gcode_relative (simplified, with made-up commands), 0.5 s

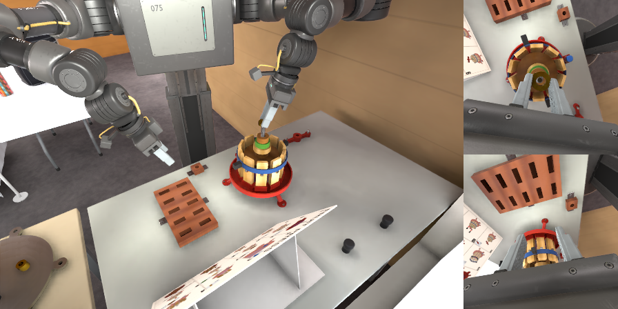R 458 -113 223, -11 41 -91, -97 -26 0, 50. L 434 191 269, -8 -30 -95, -97 25 0, 29. Base. Camera 1011 -44 669, -74 16 -65, 24 97 -3

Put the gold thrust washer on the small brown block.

T2 G91 G1 X0.2 Y0.1 Z-40.0 A0.0 B0.0 C0.0 S0.0
